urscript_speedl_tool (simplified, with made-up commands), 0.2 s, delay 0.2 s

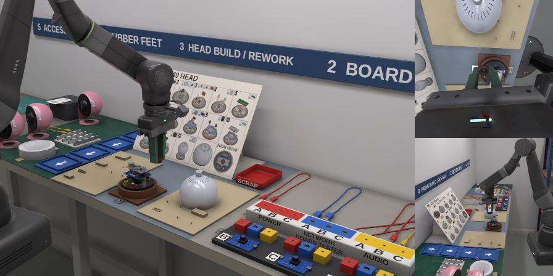R -129 487 1251, 0 100 -1, -50 0 -87, 24. Base. Camera 596, 0 33 95, 100 -1 0

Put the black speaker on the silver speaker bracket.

speedl(in_tool([-0.050, 0.030, 0.013, 0.00, 0.00, 0.00]), a=5)
rq_move(212)
set_base([0.000, 0.000, 0.00])
